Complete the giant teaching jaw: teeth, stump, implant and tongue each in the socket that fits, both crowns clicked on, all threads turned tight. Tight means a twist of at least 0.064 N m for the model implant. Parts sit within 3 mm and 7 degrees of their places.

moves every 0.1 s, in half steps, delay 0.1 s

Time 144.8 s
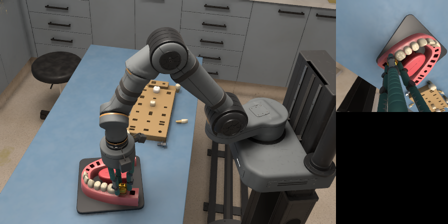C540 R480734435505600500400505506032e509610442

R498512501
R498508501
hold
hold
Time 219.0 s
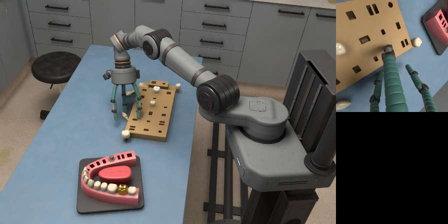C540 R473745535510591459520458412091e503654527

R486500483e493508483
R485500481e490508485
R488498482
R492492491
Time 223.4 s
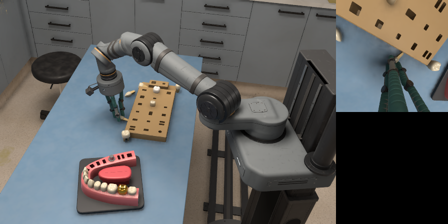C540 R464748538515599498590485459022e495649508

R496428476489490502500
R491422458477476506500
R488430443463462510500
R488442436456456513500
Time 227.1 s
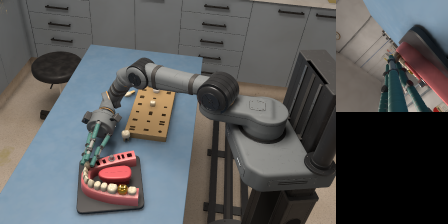C540 R448733459485512402501599512022e490677514

R499510498515500497500
R498508497528500496500
R501504497522500497500
R500500500509500499500
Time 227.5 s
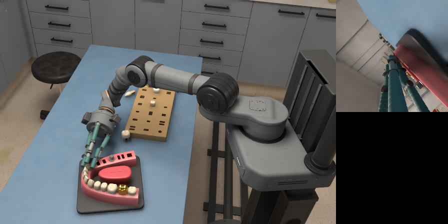C540 R448735459486522403503598522022e490671512

hold
hold
hold
R500502500500500500506
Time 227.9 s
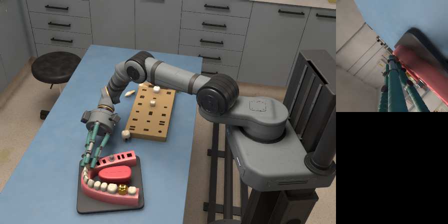C540 R448735459486525404503597525022e489668511

hold
R500500500
hold
R501498502
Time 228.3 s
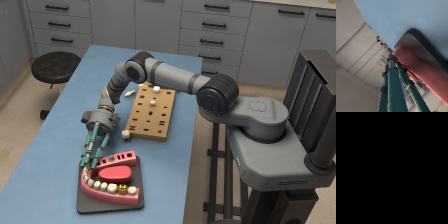C540 R448735459486525404503597525028e489669512

R503496515
R504492531502500496510
R506488537507506481500
R506488537513510462500
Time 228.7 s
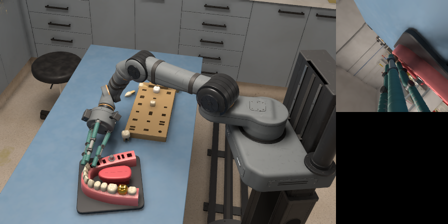C540 R448734462486526405504597526028e490668514

R509488549518516447500
R512490569521520438500
R515492588522526435500
R515494595523528437500
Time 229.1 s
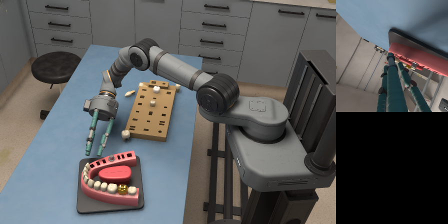C540 R450732473487542410540585534038e493657517

R515494595525532440500
R515496595526534442500
R516500600527540443500
R515502603527542446500
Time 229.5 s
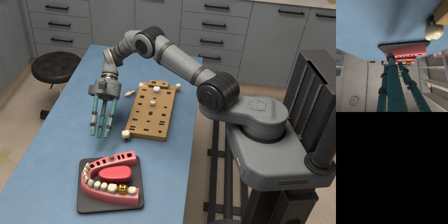C540 R453730494492562422580551532038e497649522

R517502604526544449500
R517502604527548451500
R517504604528550455500
R515506603530552458500
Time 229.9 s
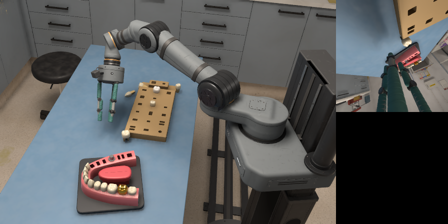C540 R457731516496579438599511508038e500647527

R517508604531554460500
R515510603532556465500
R516512600532556469500e502526511
R515512598532558472500e504528509
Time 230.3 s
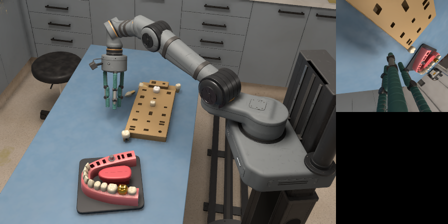C540 R461732539501591458594484468038e502649531

R514514594534560475500
R514518594536560478500
R514522589537562483500
R513524580536560486500
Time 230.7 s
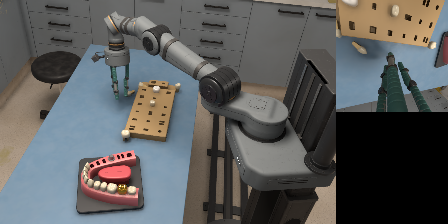C540 R464735559506598480567482428038e502655534

R510526565534554490500
R508526552530548494500
R504524531525538498500
R503522515519528499500
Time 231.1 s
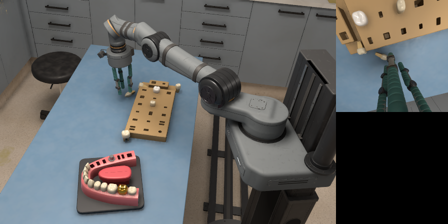C540 R467740574510600501531498405038e502661533

R499514506512516499500
hold
hold
hold
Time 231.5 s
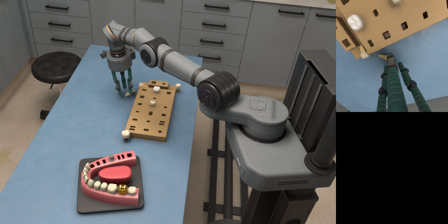C540 R467743576511599508517507402038e501664529

R502522499500498500500e501520497
R503540498e502530496
R504534499e502526499
R501514502500498500485
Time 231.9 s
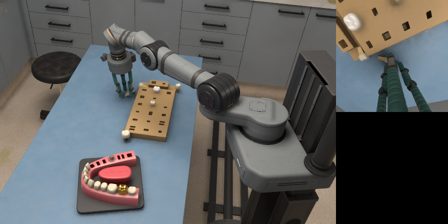C540 R468748576511599508518506402038e501667529

R501506502
hold
hold
R500498500
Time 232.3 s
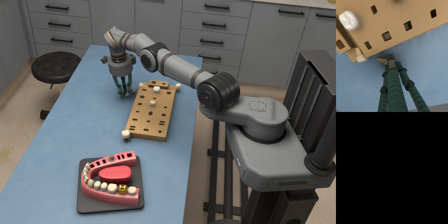C540 R468750576511599508519506402025e501669529

R502488499
R502478499500498500500
R502470496505480497500
R507466493510460493500
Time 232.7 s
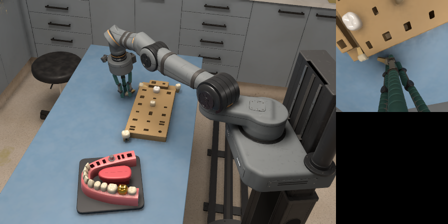C540 R468747576511599509519506402025e501667528

R511466483514444488500
R517466479518434483500
R523470477518432481500
R528474477518432476500
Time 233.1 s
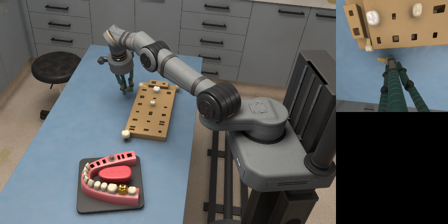C540 R470740574511597522555512418025e502660515

R530476473517434472500e522480418
R529480471518436469500
R531482470518436466500
R532484472516438463500
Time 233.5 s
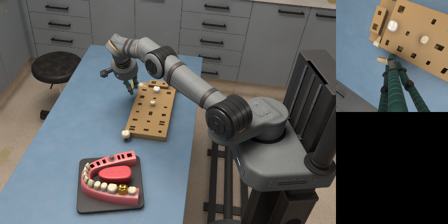C540 R476735568512591541589508456025e507654498

R532486472517440460500
R532488472517442457500
R532488469516442456500
R532488469517446453500
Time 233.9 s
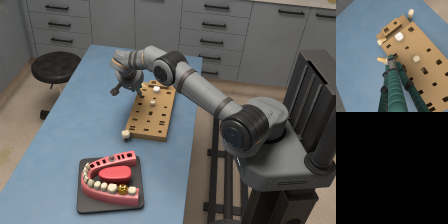C540 R483732562513581558599484500025e514651483

R532492469517448450500
R531492470516450448500
R532492472517454446500
R533494471516456444500
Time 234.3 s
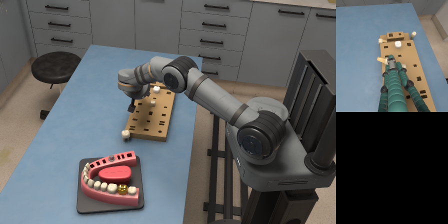C540 R490730556513568572580450534025e521648473

R532496469516460441500
R531496470518462440500
R529498471517464438500e509516470
R532498472517466438500
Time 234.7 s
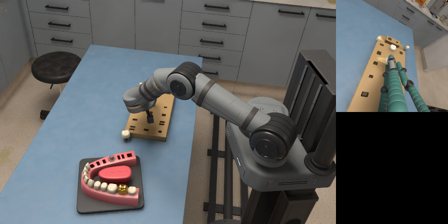C540 R497729550513553584538419545025e525649466

R532500472517470436500
R531502475517474436500
R527504475518476433500
R527504475518478433500
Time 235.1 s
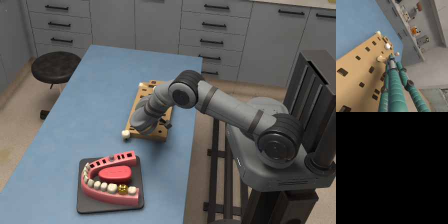C540 R504729544512536592486408538025e525653461

R525506476518482430500
R524508479518486430500
R521510484517490438500
R514510488515492447500
